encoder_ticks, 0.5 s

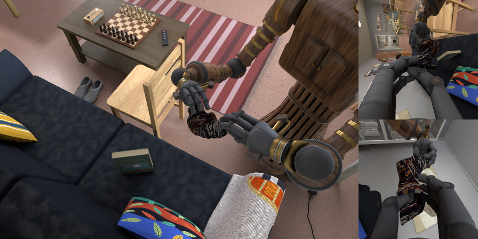R joints 25 8 95 109 -64 -65, 623 -79 1015, 28 89 37, -10 -35 93, 1, tips 0 -8 144, 23 8 146, 0 10 146, -23 8 146. L joints 52 1 98 67 -105 -31, 620 38 1078, 21 -88 -42, -10 41 -91, 0, tips 0 -13 137, 23 -8 142, 0 -25 146, -23 -12 143. Torso joints 583. Camera 909 250 1688, -27 -43 -86, -83 56 -2
2329,2138,3133,3293,1318,1304,1,0,-8,144,23,8,146,0,10,146,-23,8,146,2637,2060,3161,2809,855,1698,0,0,-13,137,23,-8,142,0,-25,146,-23,-12,143,583

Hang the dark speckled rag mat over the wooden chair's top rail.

2313,2212,3276,3080,1389,1512,0,0,-4,143,23,8,146,0,3,143,-23,8,146,2558,2109,3193,2837,890,1660,0,0,-22,130,23,-9,142,0,-9,141,-23,-12,143,583
